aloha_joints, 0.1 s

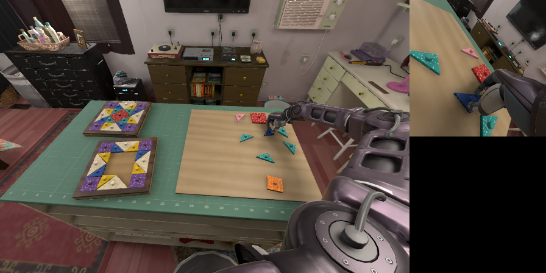R joints 74 83 -104 68 113 -26 -19, 440 -557 886, -1 0 -100, 99 -13 -1, 10, tips 13 24 105, 13 56 105, 6 36 62, -8 34 56, -18 33 50. Torso joints 697. Base. Head -28 48. Camera 114 -35 1417, 60 -31 -74, -47 -88 0
[1.295, 1.440, -1.822, 1.188, 1.965, -0.451, -0.328, 0.12, 0.013, 0.024, 0.105, 0.013, 0.056, 0.105, 0.006, 0.036, 0.062, -0.008, 0.034, 0.056, -0.018, 0.033, 0.050, 0.697, 0.000, 0.000, 0.000, -0.487, 0.836]

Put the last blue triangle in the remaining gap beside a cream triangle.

[1.270, 1.433, -1.819, 1.177, 2.009, -0.431, -0.363, 0.05, 0.013, 0.027, 0.105, 0.013, 0.051, 0.105, 0.006, 0.036, 0.062, -0.008, 0.034, 0.055, -0.018, 0.033, 0.049, 0.697, 0.000, 0.000, 0.000, -0.487, 0.836]
